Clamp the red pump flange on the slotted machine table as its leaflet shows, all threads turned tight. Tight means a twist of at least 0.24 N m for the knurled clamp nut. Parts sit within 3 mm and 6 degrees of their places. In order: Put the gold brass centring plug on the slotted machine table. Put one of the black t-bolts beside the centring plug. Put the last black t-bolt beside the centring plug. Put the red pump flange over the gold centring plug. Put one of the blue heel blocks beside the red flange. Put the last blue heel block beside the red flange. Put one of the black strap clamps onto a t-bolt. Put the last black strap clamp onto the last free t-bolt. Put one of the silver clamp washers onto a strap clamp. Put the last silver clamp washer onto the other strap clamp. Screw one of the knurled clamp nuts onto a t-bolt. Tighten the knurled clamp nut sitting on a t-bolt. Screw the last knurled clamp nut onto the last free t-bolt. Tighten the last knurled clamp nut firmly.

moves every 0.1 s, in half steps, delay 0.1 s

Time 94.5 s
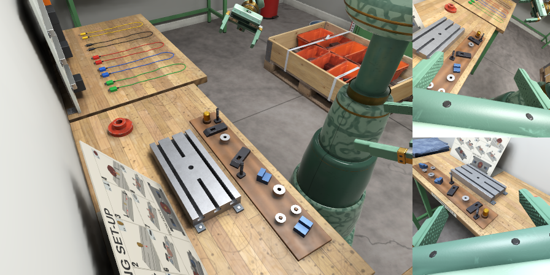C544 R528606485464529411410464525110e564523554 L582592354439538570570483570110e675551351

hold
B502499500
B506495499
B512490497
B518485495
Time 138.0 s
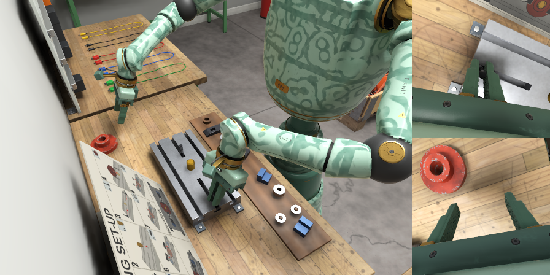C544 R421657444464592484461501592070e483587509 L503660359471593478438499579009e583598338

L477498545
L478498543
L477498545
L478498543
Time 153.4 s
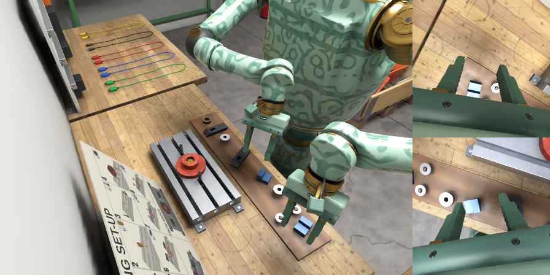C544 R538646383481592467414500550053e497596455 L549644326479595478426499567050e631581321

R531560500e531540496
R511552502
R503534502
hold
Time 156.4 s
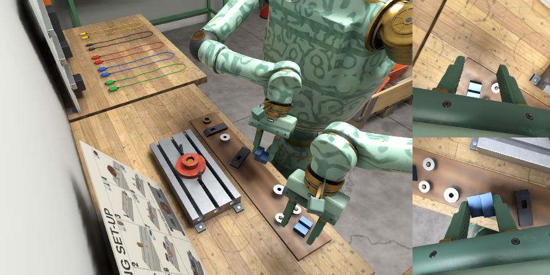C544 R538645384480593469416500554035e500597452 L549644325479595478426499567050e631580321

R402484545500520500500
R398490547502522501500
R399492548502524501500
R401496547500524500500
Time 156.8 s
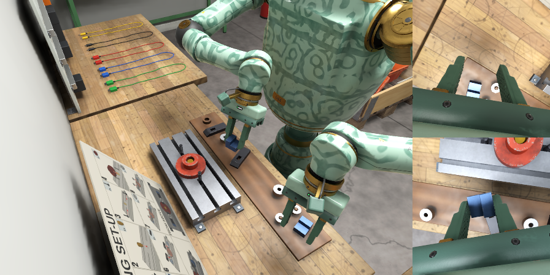C544 R518642393476593472425500566035e489594465 L549644326479595478426499567050e631581321

R401500547500522500500
R401502547500522500500
R401502547501522503500
R401506547501522503500
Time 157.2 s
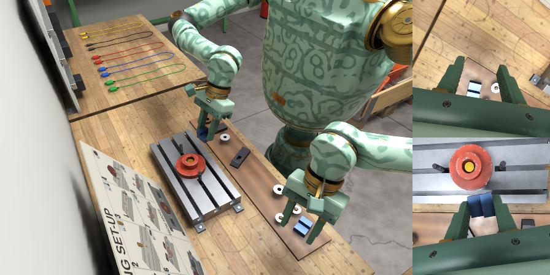C544 R494642404471593477438500579035e481591482 L549644326479595478426499567050e631580321

R403510546500522500500
R414522541500520500500e496514552
R430534534500516500500
R460540520
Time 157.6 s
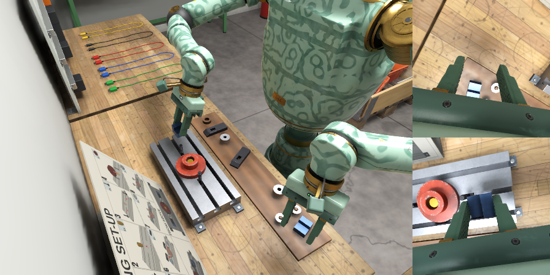C544 R476647412469593481450500586035e480593493 L549644326479595478426499567050e631581321

R486538508499504502500
R502530501
R503516499
R502506501
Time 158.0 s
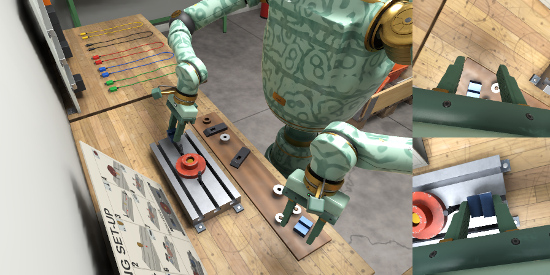C544 R474654413468593482451500587035e481597494 L549644326479595478426499567050e631581321

R502500501
hold
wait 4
R502496501
hold
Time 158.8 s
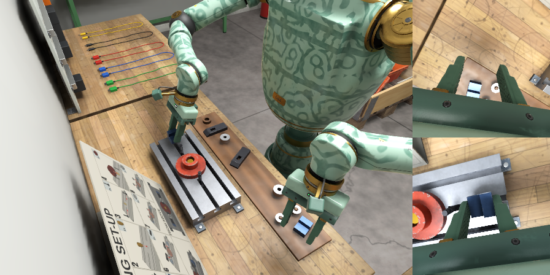C544 R474654413468593482451500587035e481597494 L549644326479595478426499567050e631581321

hold
hold
R500506500
R502514501
R502520501
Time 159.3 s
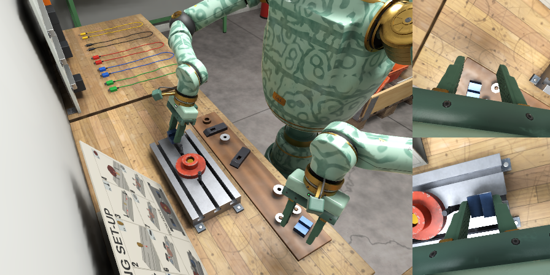C544 R474655413468593482451500587035e481597494 L549644326479595478426499567050e631581321

R502520501
R502518501
R502514501
R500508500
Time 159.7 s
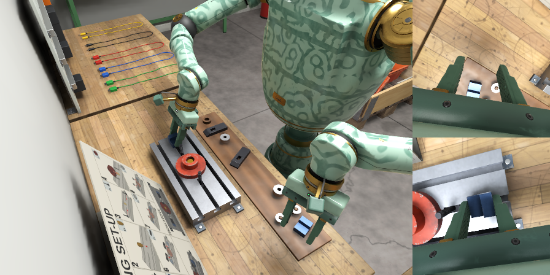C544 R475659413468593482451500587035e483600494 L549644326479595478426499567050e631581321

hold
hold
R500500500501500498512 L502500504503488502500
R500498500 L506500506506472506500
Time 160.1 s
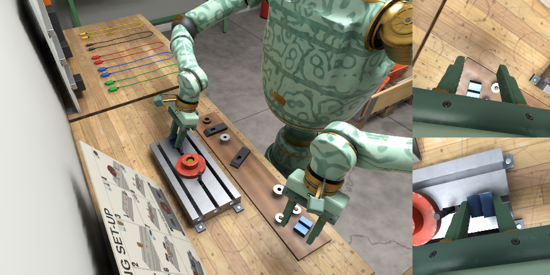C544 R475660413468593482451500587035e483600494 L549644326479595478425499566050e631581321

R500484500 L508502510510454511500
R502464501 L509502512512442515500
R506440501498506499500 L510502514516434517500
R513428498495516497500 L512502515516432517500
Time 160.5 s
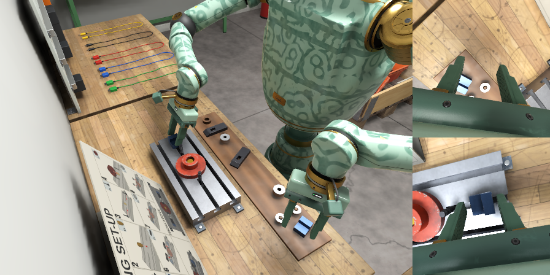C544 R475653413469593482452501588047e481597494 L551644328479595478406486530050e632580321

R526440495488534493500 L512502515516430517500
R541462495482552487500 L512504515516430517500
R549480493478564482500 L512504515516430517500
R552486492477568481500 L512506515516432517500
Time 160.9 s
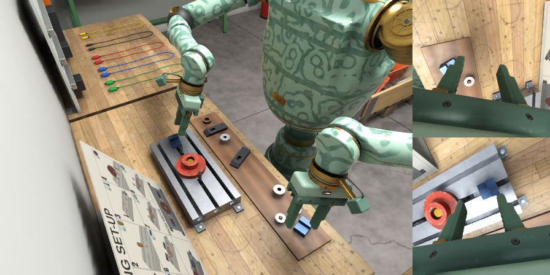C544 R482644412470594481484515598047e480593492 L554645331479595478406474479050e633580321

R552488492476568482500 L510508514516432517500
R551488494477568484500 L510510514516430517500
R551490494478568482500 L512510515516430517500
R552492492478566482500 L512510515516432517500
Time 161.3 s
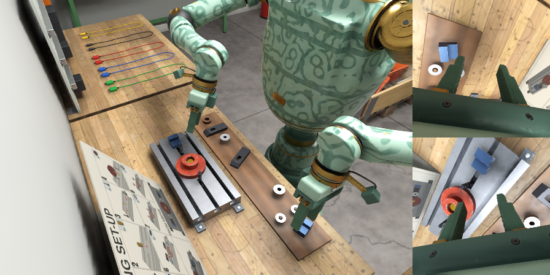C544 R492642410472594479528528592047e480593490 L556647333478595478427469439050e634580322

R552494492478566482500 L512512515517432515500
R552496492477568481500 L512514515517430515500
R552498492478568479500 L511516516516430517500
R551502494479568480500e511514479 L511516516516432517500
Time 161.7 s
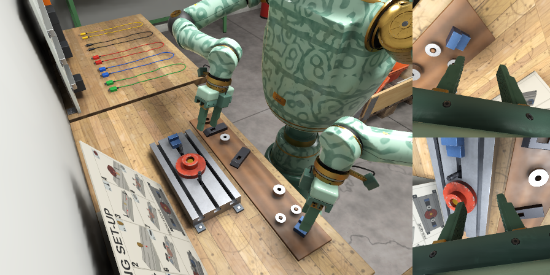C544 R502641409475594477570534562047e481593485 L558650336479595479469473409050e635580322

R551506494480568478500 L512518515516432517500
R552508492480568478500 L512518515516430517500
R550510491480568478500 L510520514516430517500
R552510492480568478500 L510520514516432517500
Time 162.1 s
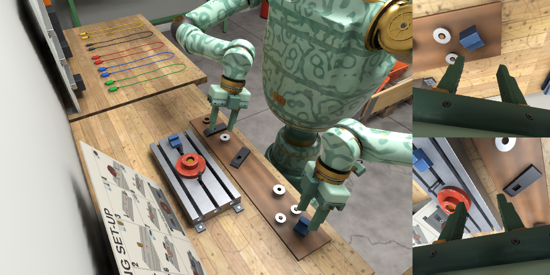C544 R513642407477594475595527517047e484596481 L560653339478595478519482403050e636582322

R551512494481566477500 L512520515517434515500
R551512494480566478500 L510518514517436515500
R549518493482564479500e522530480 L507516511513448513500
R544526494484558481500e526538485 L505510508508466510500
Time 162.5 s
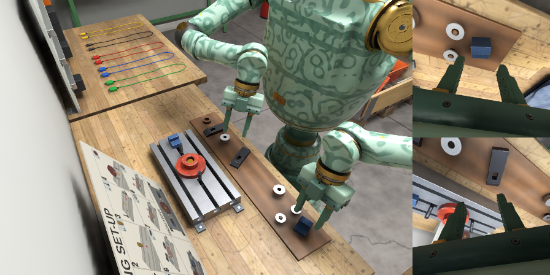C544 R525645405480594472592509463047e488601475 L562658342478595479565499424050e637584323

R529546495488540485500 L504504505502482504500
R515562498493522493500
R506558501 L500500500500500500500
R502542501 L500500500
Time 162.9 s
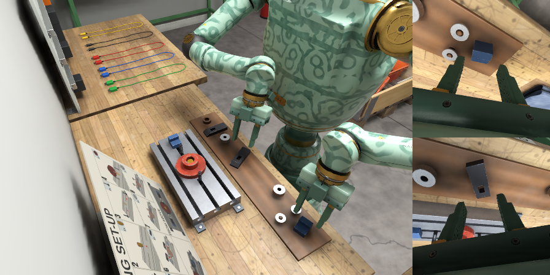C544 R529656405480594471583500445047e493610476 L563659343478595479571501430050e637584323

R500522500500500500500
hold
hold
hold
L498510499
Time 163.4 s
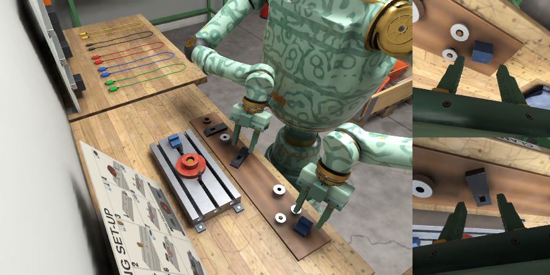C544 R529659405480594471583500444047e494612476 L563659343478595479571501429050e637584323

L497522498500500500497
L496534495
L496538495
L497534498e490514501
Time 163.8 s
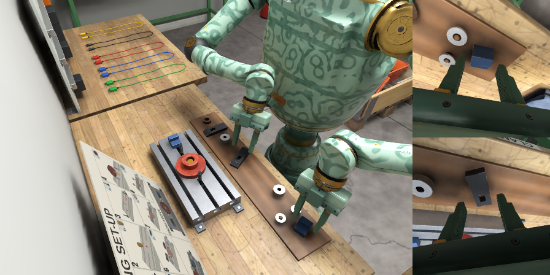C544 R529659405480594471583500445047e494611476 L562664342478595479571501429047e636587324

L497524501
L498512499
L500504500500500500460
L502500501500500500460
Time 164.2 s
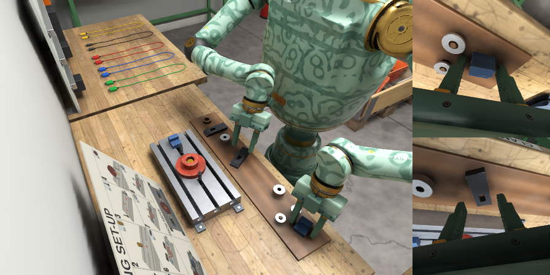C544 R529659405480594471583500445047e494611476 L562669342478595479571501429047e635589324

L502498501500500500460
L502498501500500500490
L500496500500500500490
L500482500500500500490
L497462501500502500500
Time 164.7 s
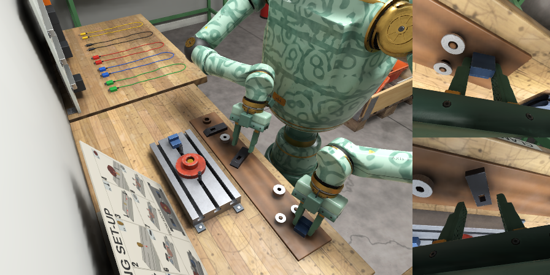C544 R529659405480594471583500445047e494611476 L562667342478595479571501429031e635589324

L488442504500510500500
L475432510500522500500
L451448519500542500500
L428470526500562500500
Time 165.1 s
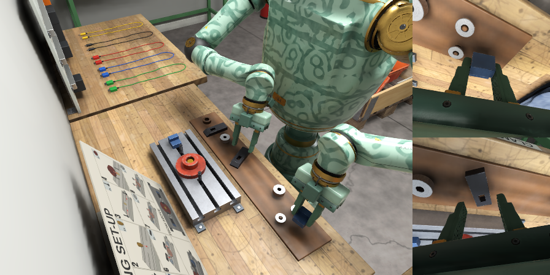C544 R529659405480594471583500445047e494611476 L558657343476595482562501422031e635585323

L416484530500572500500
L413486531499574502500
L414490532499574502500
L416492533499574502500
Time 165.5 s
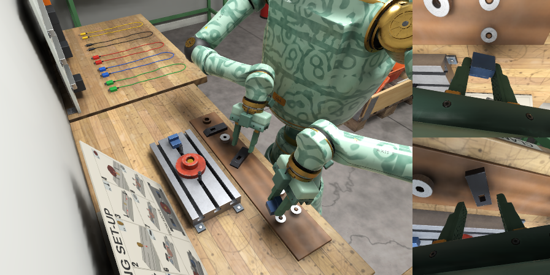C544 R529659405480594471583500445047e494611476 L539653350469595498510501400031e622593322

L419494532500574500500
L419496532500574500500
L419500532502576501500
L422502531501576503500
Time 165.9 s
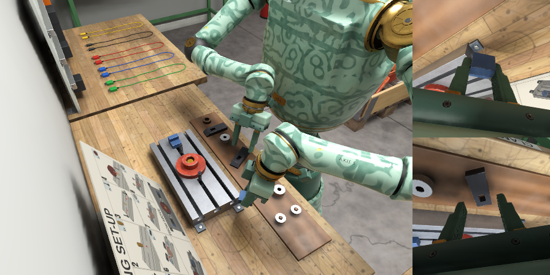C544 R529659405480594471583500445047e494611476 L524653356472595512464501407031e610598323

L423504530499574502500
L425504529499570502500
L439504526499558502500
L456502518499544502500
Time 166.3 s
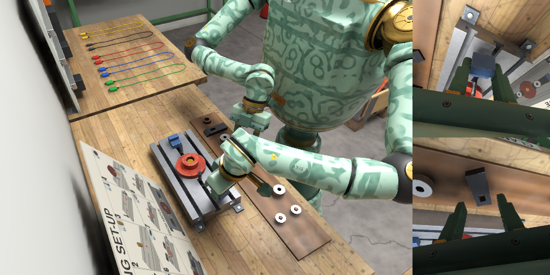C544 R529659405480594471583500445047e494611476 L506655362482595526420501441031e587602330

L475500510499528502500
L485498505499514502500
L493500503500506500500
L499498502500502500500
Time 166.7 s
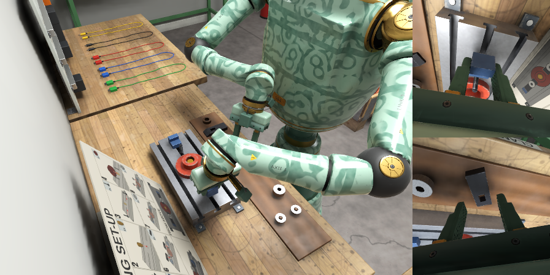C544 R529659405480594471583500445047e494611476 L502655364485595528412500452031e582602332

hold
hold
L501506498
L500514500
